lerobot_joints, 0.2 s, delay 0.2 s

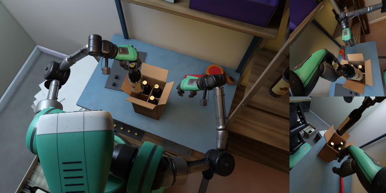R joints 41 54 -24 101 98 -95 -54, 422 -237 356, -1 1 -100, 3 100 1, 23, tips 15 28 125, 24 66 125, 6 65 125, -10 40 66, -22 39 59. L joints 74 29 -41 114 77 -95 17, 395 9 530, 4 -4 -100, -55 83 -6, 11, tips 16 -28 124, 16 -64 125, 7 -45 63, -10 -43 56, -22 -41 51. Torso joints 421. Base. Camera -61 -300 1448, 34 21 -92, 36 -93 -8
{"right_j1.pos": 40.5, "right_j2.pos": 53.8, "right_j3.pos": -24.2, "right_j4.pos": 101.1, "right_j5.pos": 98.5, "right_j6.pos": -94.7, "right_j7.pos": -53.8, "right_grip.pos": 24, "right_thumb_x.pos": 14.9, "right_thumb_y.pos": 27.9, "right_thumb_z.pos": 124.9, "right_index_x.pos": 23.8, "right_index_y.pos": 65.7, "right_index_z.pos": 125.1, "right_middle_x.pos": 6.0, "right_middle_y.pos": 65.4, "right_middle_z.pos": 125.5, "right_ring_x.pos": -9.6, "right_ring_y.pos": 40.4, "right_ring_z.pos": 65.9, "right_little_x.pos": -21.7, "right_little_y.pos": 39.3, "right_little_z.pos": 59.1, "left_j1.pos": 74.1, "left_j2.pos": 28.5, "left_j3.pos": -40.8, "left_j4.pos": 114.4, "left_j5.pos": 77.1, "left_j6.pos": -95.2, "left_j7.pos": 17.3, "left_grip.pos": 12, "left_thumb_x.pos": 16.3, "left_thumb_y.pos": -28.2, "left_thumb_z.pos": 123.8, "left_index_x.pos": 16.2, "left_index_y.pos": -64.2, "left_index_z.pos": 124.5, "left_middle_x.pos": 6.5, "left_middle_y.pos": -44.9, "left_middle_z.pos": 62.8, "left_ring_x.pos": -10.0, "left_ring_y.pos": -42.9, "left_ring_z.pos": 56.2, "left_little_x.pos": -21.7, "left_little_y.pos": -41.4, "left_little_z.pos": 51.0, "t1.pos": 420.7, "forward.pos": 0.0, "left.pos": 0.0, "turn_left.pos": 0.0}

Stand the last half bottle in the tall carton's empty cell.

{"right_j1.pos": 40.5, "right_j2.pos": 53.8, "right_j3.pos": -24.2, "right_j4.pos": 101.2, "right_j5.pos": 98.5, "right_j6.pos": -94.7, "right_j7.pos": -53.8, "right_grip.pos": 23, "right_thumb_x.pos": 14.9, "right_thumb_y.pos": 27.6, "right_thumb_z.pos": 124.8, "right_index_x.pos": 23.8, "right_index_y.pos": 65.8, "right_index_z.pos": 125.1, "right_middle_x.pos": 5.9, "right_middle_y.pos": 65.5, "right_middle_z.pos": 125.5, "right_ring_x.pos": -9.7, "right_ring_y.pos": 40.8, "right_ring_z.pos": 65.0, "right_little_x.pos": -21.3, "right_little_y.pos": 39.5, "right_little_z.pos": 58.9, "left_j1.pos": 73.0, "left_j2.pos": 29.0, "left_j3.pos": -41.1, "left_j4.pos": 115.2, "left_j5.pos": 76.5, "left_j6.pos": -94.5, "left_j7.pos": 17.3, "left_grip.pos": 0, "left_thumb_x.pos": 20.0, "left_thumb_y.pos": -61.3, "left_thumb_z.pos": 109.7, "left_index_x.pos": 21.2, "left_index_y.pos": -33.3, "left_index_z.pos": 110.2, "left_middle_x.pos": 6.5, "left_middle_y.pos": -44.9, "left_middle_z.pos": 62.8, "left_ring_x.pos": -10.2, "left_ring_y.pos": -42.4, "left_ring_z.pos": 55.8, "left_little_x.pos": -21.1, "left_little_y.pos": -40.9, "left_little_z.pos": 51.6, "t1.pos": 420.9, "forward.pos": -0.1, "left.pos": -0.1, "turn_left.pos": 0.0}
